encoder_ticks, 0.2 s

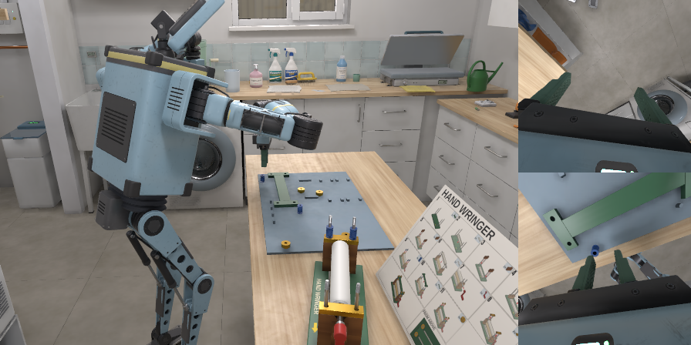R joints 86 52 -81 130 -105 92 126, 350 -206 105, -1 -1 -100, -76 -65 1, 34. L joints 122 63 -79 117 -72 108 -122, 388 304 335, 0 1 -100, 0 100 1, 110. Torso joints 471. Base. Camera -684 -1320 689, 62 69 -38, 74 -67 -1
3029,2643,1124,3528,850,3099,3484,34,3440,2760,1151,3383,1223,3279,662,110,471,0,0,2048

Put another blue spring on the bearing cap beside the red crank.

3017,2589,1112,3492,823,3091,3463,34,3440,2760,1152,3384,1224,3279,662,110,471,0,0,2048
